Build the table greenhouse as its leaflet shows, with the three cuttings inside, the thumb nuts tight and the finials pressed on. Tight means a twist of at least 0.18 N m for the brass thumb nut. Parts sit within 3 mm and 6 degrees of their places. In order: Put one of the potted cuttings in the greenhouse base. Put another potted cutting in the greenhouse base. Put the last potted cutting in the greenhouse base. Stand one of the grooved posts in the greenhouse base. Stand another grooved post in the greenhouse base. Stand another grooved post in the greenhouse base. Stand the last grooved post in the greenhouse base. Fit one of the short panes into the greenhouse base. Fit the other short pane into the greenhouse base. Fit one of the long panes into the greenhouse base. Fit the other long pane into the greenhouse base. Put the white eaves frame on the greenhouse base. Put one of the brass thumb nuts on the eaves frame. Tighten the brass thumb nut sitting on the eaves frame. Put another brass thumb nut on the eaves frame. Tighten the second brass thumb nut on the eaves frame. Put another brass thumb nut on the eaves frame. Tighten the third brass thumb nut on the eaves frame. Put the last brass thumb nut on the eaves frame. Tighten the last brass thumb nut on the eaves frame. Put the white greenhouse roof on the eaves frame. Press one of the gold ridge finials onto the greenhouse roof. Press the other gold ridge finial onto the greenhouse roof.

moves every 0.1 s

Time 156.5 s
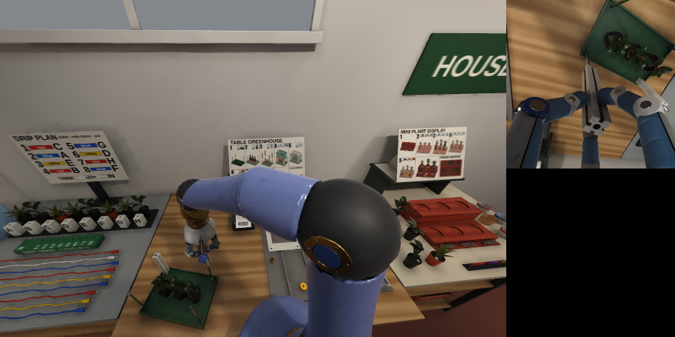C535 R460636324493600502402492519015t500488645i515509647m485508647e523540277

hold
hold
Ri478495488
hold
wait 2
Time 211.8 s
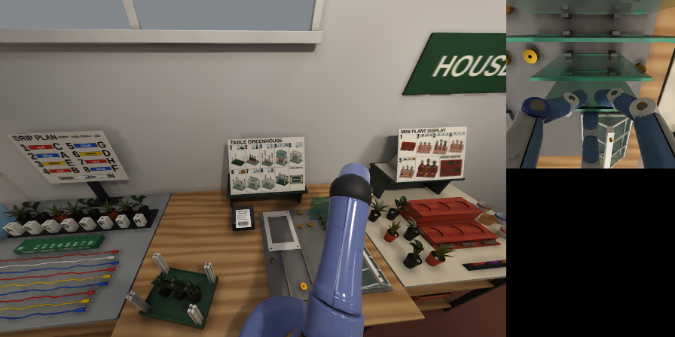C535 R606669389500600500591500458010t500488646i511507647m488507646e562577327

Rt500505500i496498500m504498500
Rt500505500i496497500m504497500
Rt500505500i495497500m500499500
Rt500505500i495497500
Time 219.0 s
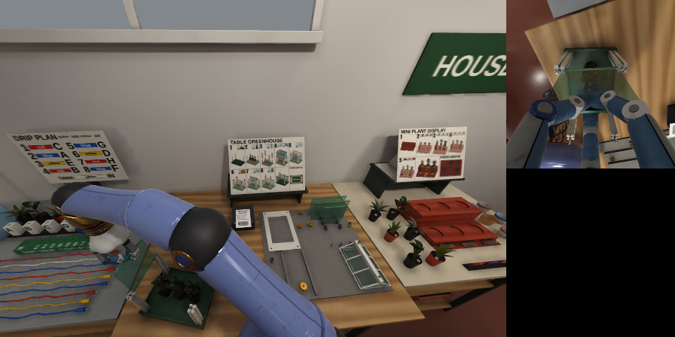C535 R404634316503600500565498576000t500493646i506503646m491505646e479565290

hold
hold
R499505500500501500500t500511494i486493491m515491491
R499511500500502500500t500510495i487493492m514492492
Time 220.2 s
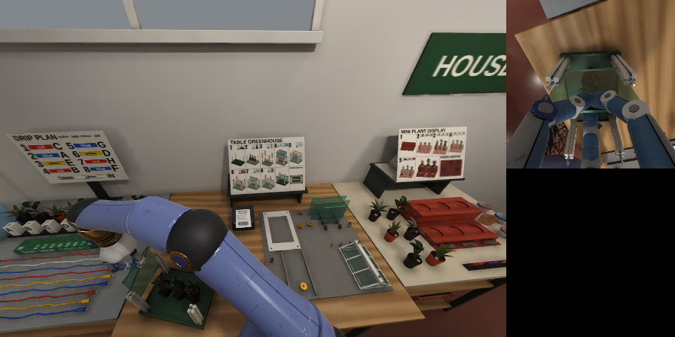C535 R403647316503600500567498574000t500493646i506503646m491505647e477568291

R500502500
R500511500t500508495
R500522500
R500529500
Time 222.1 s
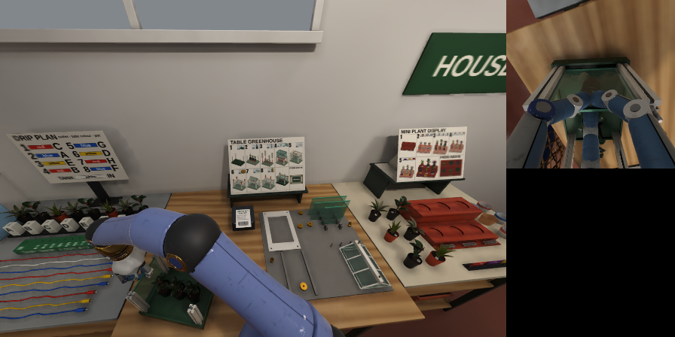C535 R403663316503600500567498574005t500491646i508504647m489507647e474572292

R517473507499503500500t500494500i505503500m496502499
R533476514500506500500t500491501i508505501m493504500
R545485518500508499500i507505501m495503501
R550495520500509499500t500495500m497501500
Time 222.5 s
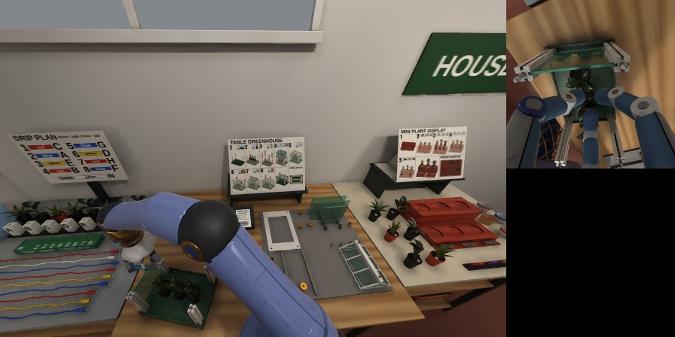C535 R415654321502600499573499569019t500483647i515508647m484510646e484562292

R552500521500510500500m499500500e533477504
R553500521500510500500
R553499521500509499500
R552500520500509499500
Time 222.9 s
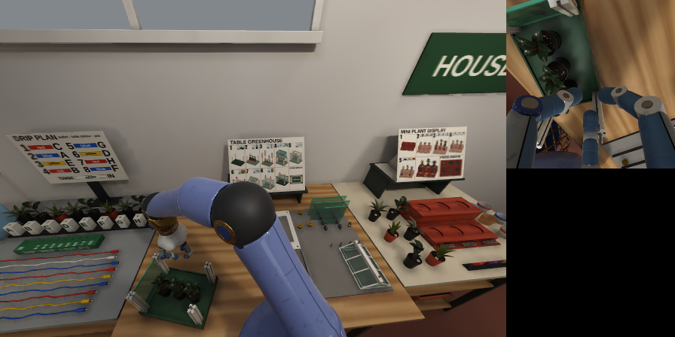C535 R438654330502600499582499558022t500481646i516509647m483510646e498553293

R552500520500509499500
R552499521500509499500
R552499521500509499500
R552500521500510500500
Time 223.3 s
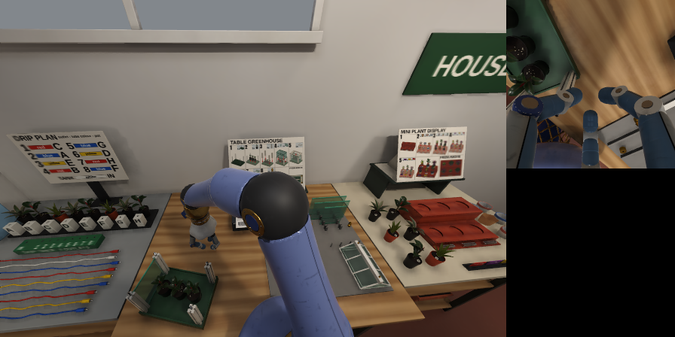C535 R460654339502600499589499546022t500481646i516509647m483510646e509548291

R552500521500510500500
R552500521500509499500
R552500521500509499500
R551500521500509499500
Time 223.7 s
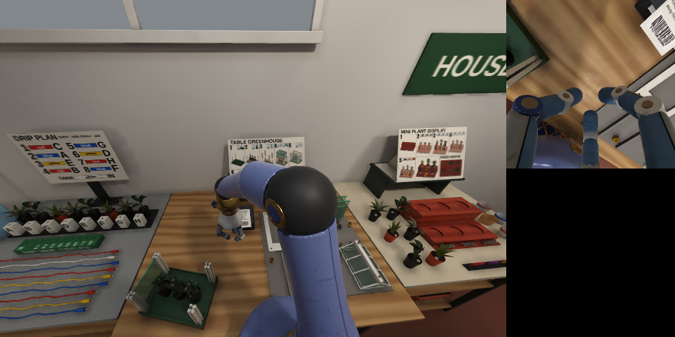C535 R483654348501600499595499533022t500481646i516509647m483510646e517545291

R552499521500509499500
R552499521500510500500
R552500521500510500500
R552500521501509499500
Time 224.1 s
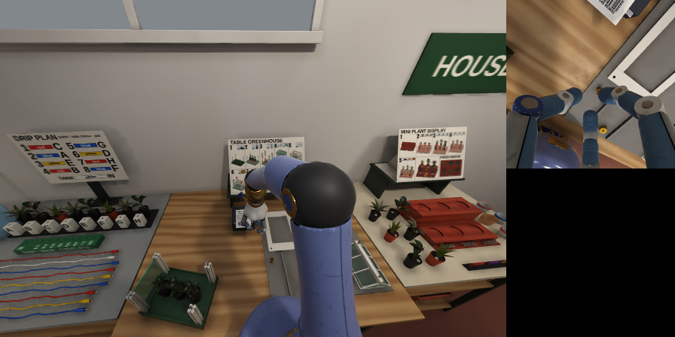C535 R505654357500600499598500519022t500481646i516509647m483510646e523545294

R552500521501509499500
R552500521500509500500
R552500520500510500500
R552500521501510499500
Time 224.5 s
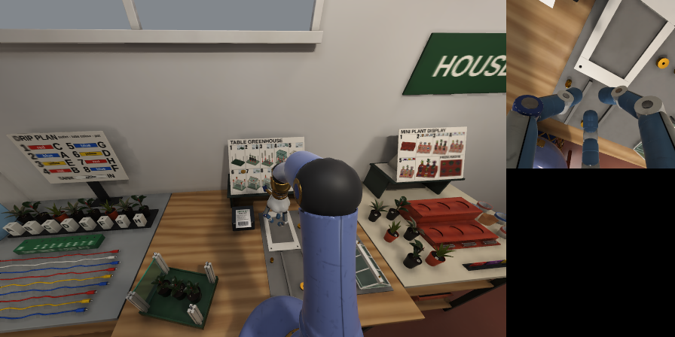C535 R528654366500600499600500505022t500481646i516509647m483510646e529547299

R552500521501509499500
R552500521500509500500
R552500521500509500500
R551500520501509499500
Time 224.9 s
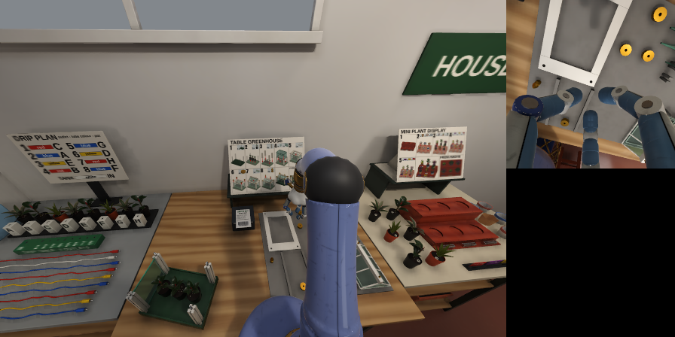C535 R550654376500600499600500491022t500481646i517509647m483510646e535551307

R552500520501510499500
R552500520501510500500
R552500521500509500500
R552500521500509500500
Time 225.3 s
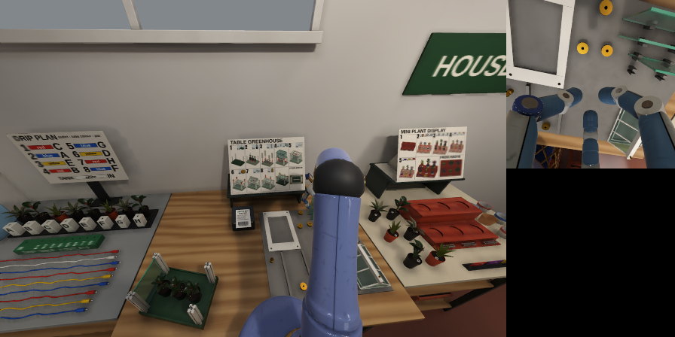C535 R573654385500600499597500477022t500481646i517509647m483510646e544559317

R552500521501510500500
R551500520501510499500
R549500519501509499500
R544500518501508500500
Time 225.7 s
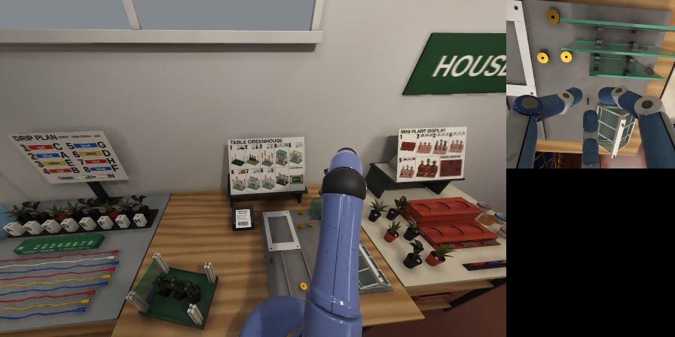C535 R595654394500600499593500463022t500481646i517509647m483510646e556572326

R534500514501506500500
R524500509501504499500
R512500505501502499500
hold
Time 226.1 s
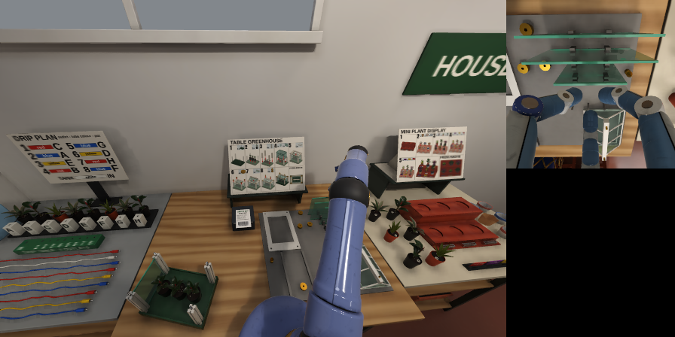C535 R606654398500600499590500457022t500481646i517509647m483510646e564582330

hold
hold
hold
R499510499
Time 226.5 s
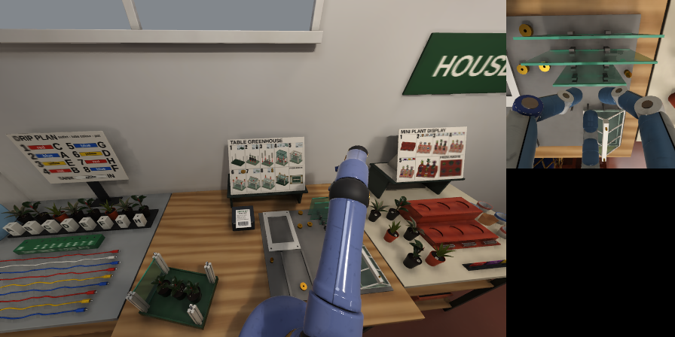C535 R606654398500600500590500457022t500481646i517509647m483510646e563582330

R499520498500499500500
R499526499
R499526499
R499523499
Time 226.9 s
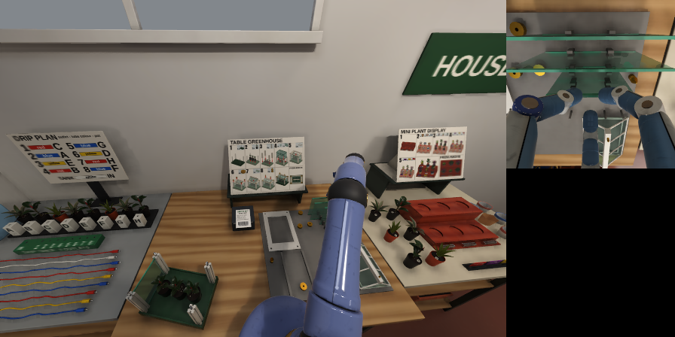C535 R606664398500600499591500458022t500481646i517509647m483510646e563583331

R499518499
R500510500
hold
hold
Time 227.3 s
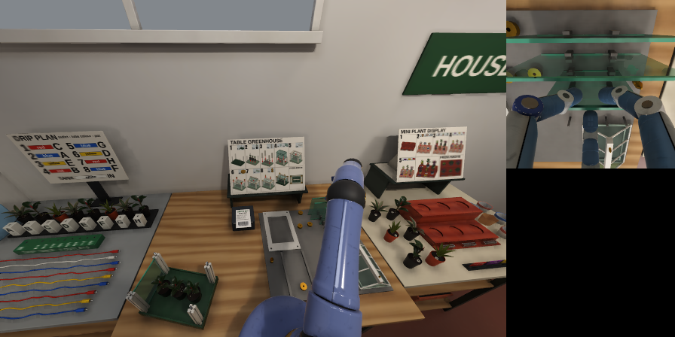C535 R605669398500600500591500458022t500481646i517509647m483510646e563585332

hold
Rt500504500i495497500m504498500
hold
Rt500504500m504498500
Rt500504500i495497499m504498500
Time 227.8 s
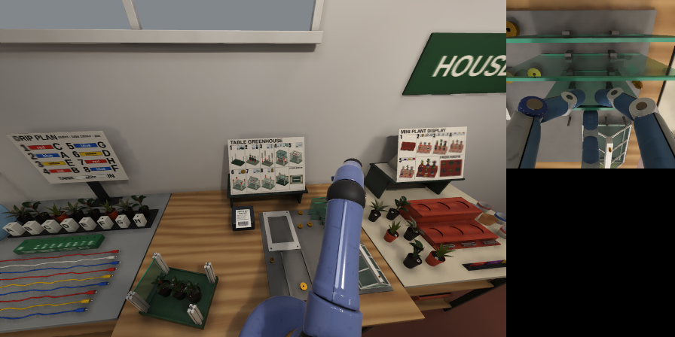C535 R606669398500600500591500458013t500485646i512507647m487508647e563585332

Rt500504500i495497499m504498500
Rt500504500i495497500m504497500
Rt500504500i496498500m504497500
Rt500504500i495498500m501500500
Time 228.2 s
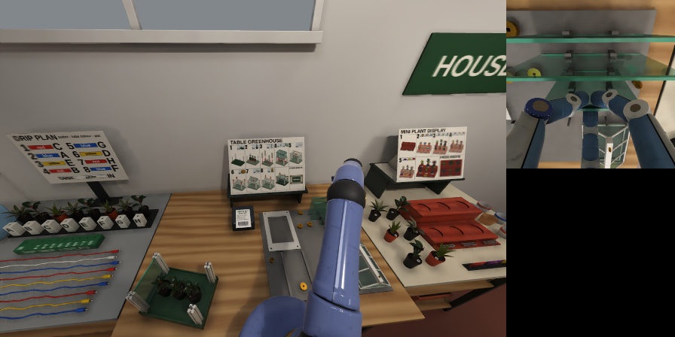C535 R606669398500600500591500458005t500489646i508504647m490506647e563585332

Rt500505500
Rt500502499i495498497m506497497
Rt500506496i490495493m512493493
Rt500510493i484491488m518490489
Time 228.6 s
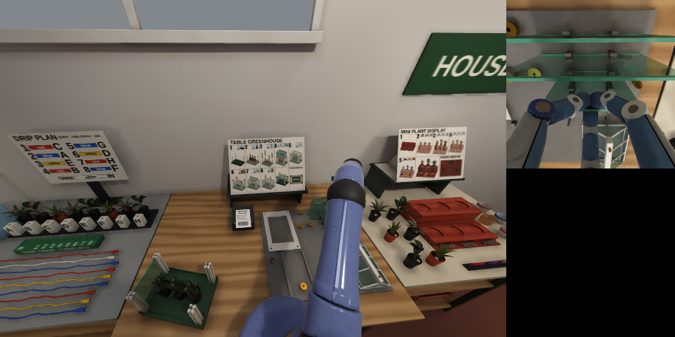C535 R605669398500600500591500458001t500492646i506503646m491505647e563585332

Rt500511493m518490488
Ri484492489m518490489
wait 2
R500486500
R500471500
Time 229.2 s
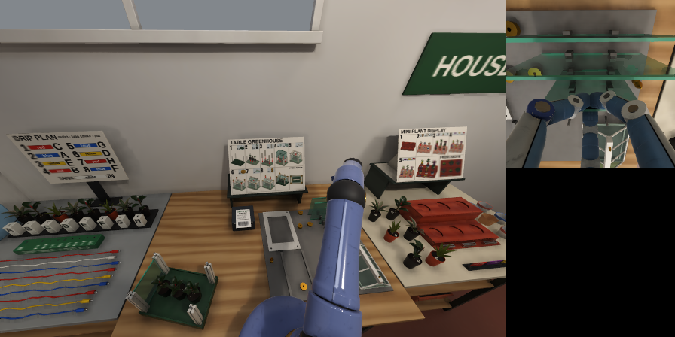C535 R606667397500600500591500458000t500492645i506502646m491505646e563584331

R498457498
R493452497500499500500
R478459491500497500500
R462473484500495501500e477461479
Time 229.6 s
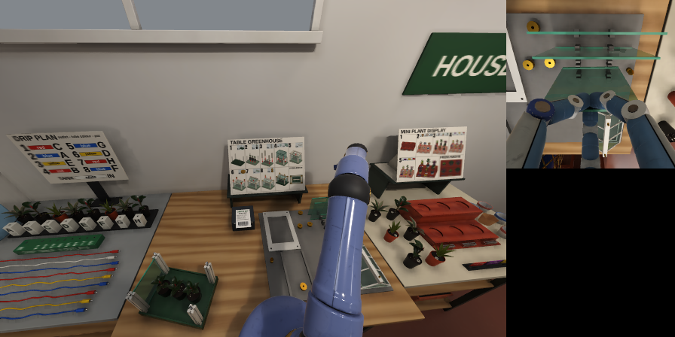C535 R601649396500600500591500459000t500492645i506502646m491505646e559575327

R452483481499494501500m517491489e473461476
R450488480499494501500
R449489479499493500500
R448489479499493500500i484493490
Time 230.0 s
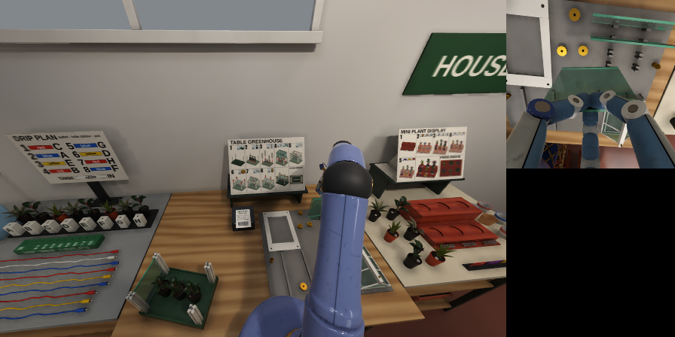C535 R580643387500600500595500468000t500492645i506502646m491505646e547559316

R448489479499494501500
R449490479499494501500
R450490478499493501500
R450490477500492501500
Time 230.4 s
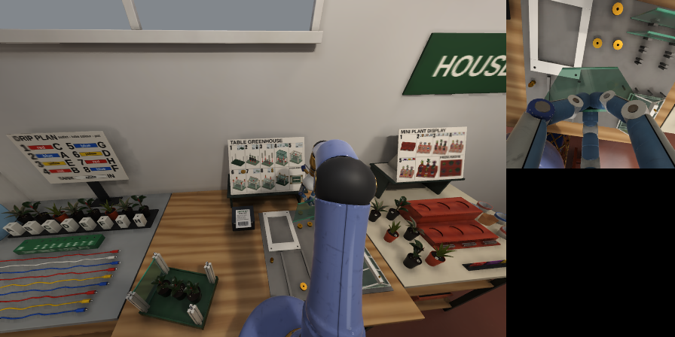C535 R559638378499600500597501478000t500492645i506502646m491505646e538549304

R450490476500491501500
R451490475499490501500
R452490474499490500500
R452490473499489500500
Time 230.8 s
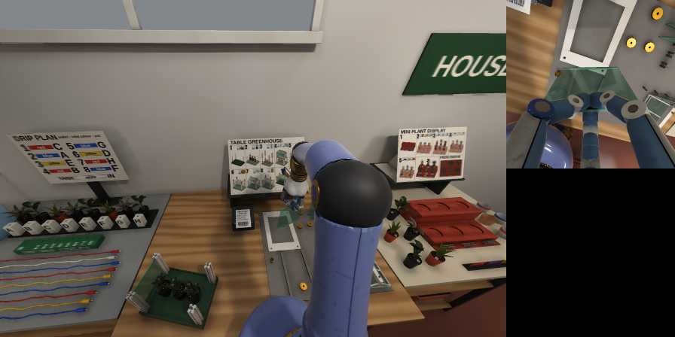C535 R537634367499600501600501492000t500492645i506502646m491505646e533543291

R452490472499488501500
R453490472499488501500
R454490471500488501500
R454490470500487501500
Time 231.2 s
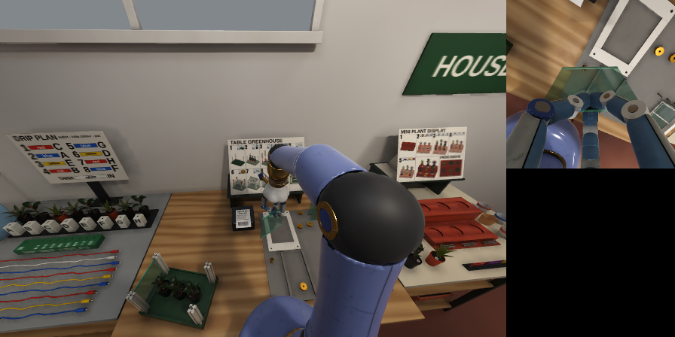C535 R517630355499600501600501510000t500492645i506502646m491505646e531540279

R455491469499486501500
R455491469499485501500
R456491468500484501500
R456490467500484501500
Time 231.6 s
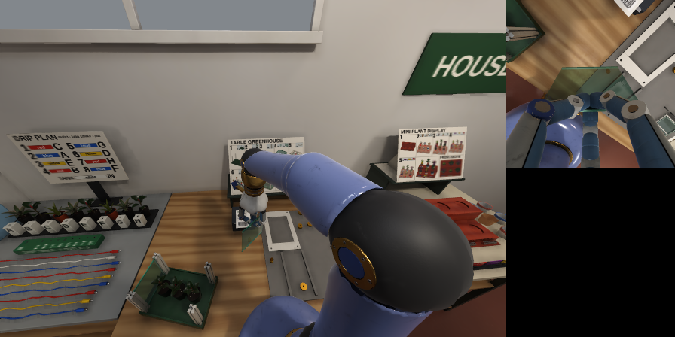C535 R500626343498600501596501528000t500492645i506502646m491505646e531538270

R456491466499484500500
R457491466499484500500
R457491466499484501500
R457491466500484501500
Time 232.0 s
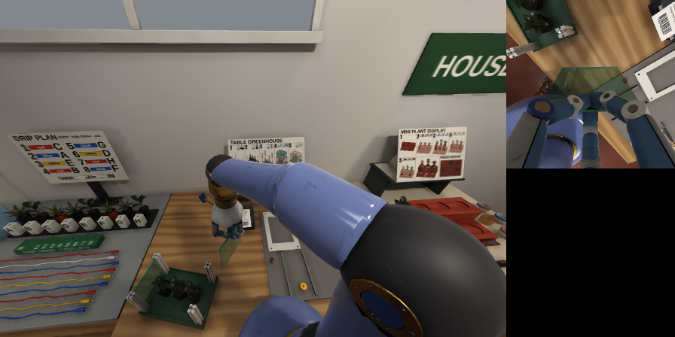C535 R479622326498600500585501553000t500492645i506502646m491505646e531538266

R456491467500483501500
R457491467500484501500
R460496469499485501500
R465503472499487501500
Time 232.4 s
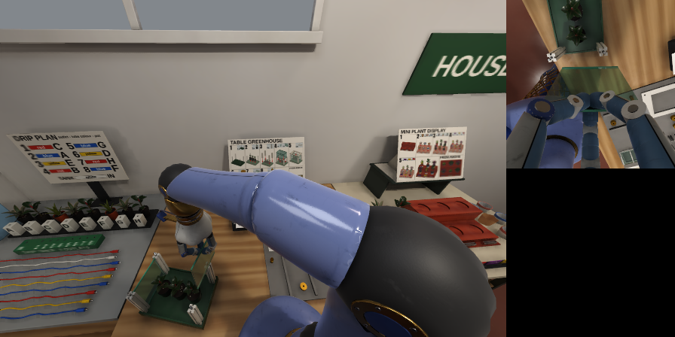C535 R461619312498600501570501572000t500492645i506502646m491505646e527538267

R478512483499492501500
R491517493500496501500
R498512499500499501500
hold
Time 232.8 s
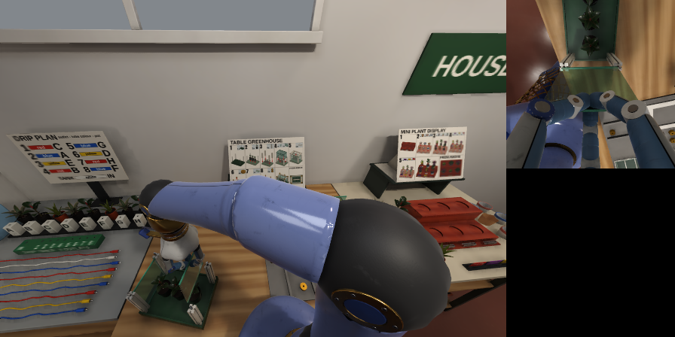C535 R455624307498600500564501577000t500492645i506502646m491505646e524539269

hold
hold
R500505501500500498500
R500510501499501496500
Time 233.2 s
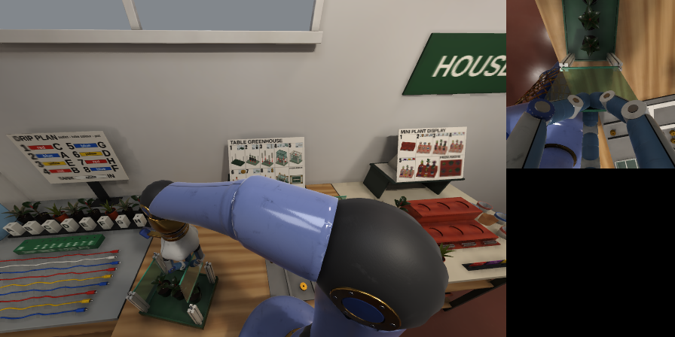C535 R455625307498600500564501577000t500492645i506502646m491505646e524539270

R499512501499501496500
R500511501500500496500
R500506500
hold
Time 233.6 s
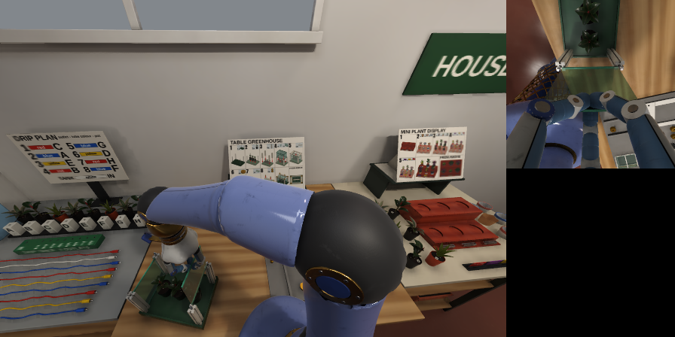C535 R455630308504600499564498577000t500492645i506502646m491505646e521540273

hold
hold
R501501500500501500500
R502503500
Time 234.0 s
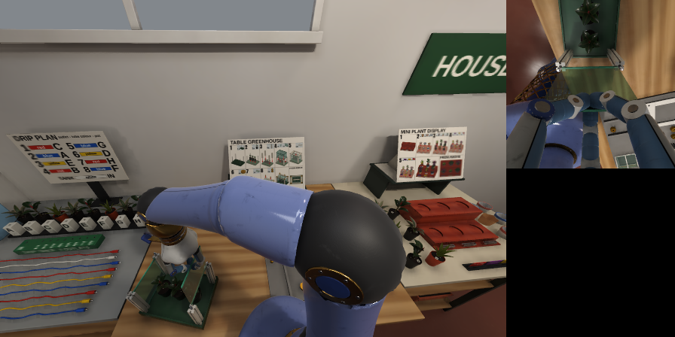C535 R455630308504600499565498576000t500492645i506502646m491505646e521540273

R501505500
R500506500
R500506500m518491489
R500506500
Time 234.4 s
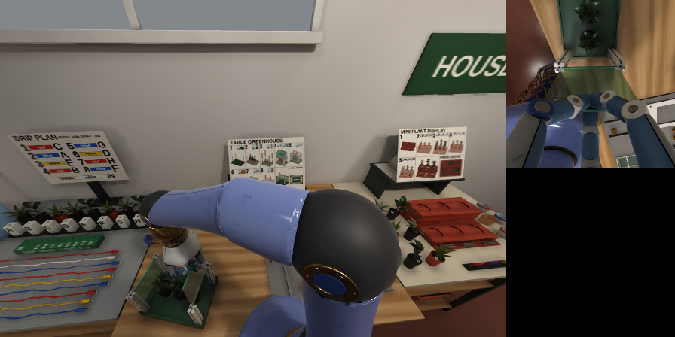C535 R455632308504600499565498576000t500492645i506502646m491505646e520540273

hold
hold
hold
R501505500t500510495i485494491m517491489
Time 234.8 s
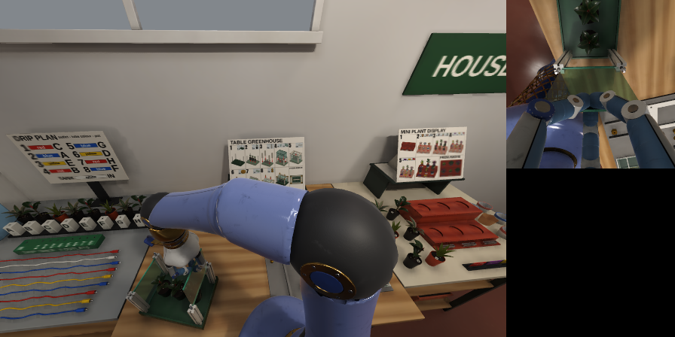C535 R455633308504600499565498576000t500492645i506502646m491505646e520540274

R501512501t500509495i486495492m516492490
R500518501t500508496i487495493m515492491
R500522500i488496493m514493492
R500523499t500507496
